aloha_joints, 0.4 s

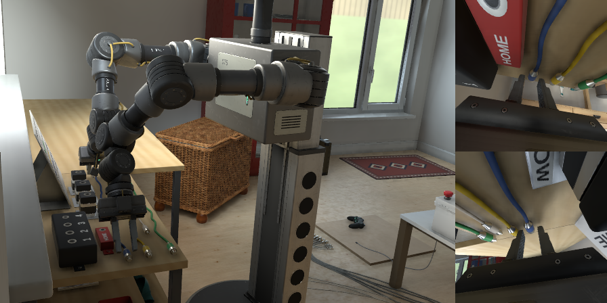R joints 97 3 -144 95 -78 9 95, 472 -311 27, -11 -65 -75, 99 -16 0, 27. L joints 95 -6 -143 77 -77 5 71, 565 249 27, 10 64 -76, -99 17 1, 27. Torso joints 659. Base. Camera 950 1274 601, -51 -81 -29, -85 52 7
[1.661, -0.102, -2.504, 1.347, -1.349, 0.080, 1.238, 0.25, 1.698, 0.057, -2.505, 1.659, -1.354, 0.149, 1.654, 0.25, 0.659, 0.000, 0.000, 0.000]

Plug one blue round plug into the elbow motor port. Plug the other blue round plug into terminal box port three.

[1.636, -0.107, -2.512, 1.323, -1.339, 0.069, 1.234, 0.25, 1.672, 0.055, -2.510, 1.639, -1.346, 0.133, 1.653, 0.25, 0.659, 0.000, 0.000, 0.000]
